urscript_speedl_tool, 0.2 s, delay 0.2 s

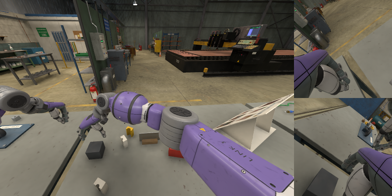R -265 415 322, 0 100 0, -100 0 -9, 82, tips 15 -2 124, 23 95 125, 6 96 125, -10 40 66. L -419 351 364, 0 100 0, 5 0 -100, 0, tips 15 -44 124, 24 -53 126, 6 -51 125, -10 -41 60. Base. Head -5 31. Camera 521, 0 51 86, 100 0 0

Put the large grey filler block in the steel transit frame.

speedl(in_tool([0.007, -0.002, 0.062, 0.00, 0.00, 0.00]), a=5) # right
rq_move(36) # right
set_thumb([0.000, 0.000, 0.000]) # right
set_index([0.000, 0.000, 0.000]) # right
set_middle([0.000, 0.000, 0.000]) # right
set_ring([0.000, 0.000, 0.000]) # right
speedl(in_tool([0.000, 0.000, 0.000, 0.00, 0.00, 0.00]), a=5) # left
rq_move(255) # left
set_thumb([0.000, 0.000, 0.000]) # left
set_index([0.000, 0.000, 0.000]) # left
set_middle([0.000, 0.000, 0.000]) # left
set_ring([0.000, 0.000, 0.000]) # left
set_base([0.000, 0.000, 0.00])
set_head([0.00, 0.00])
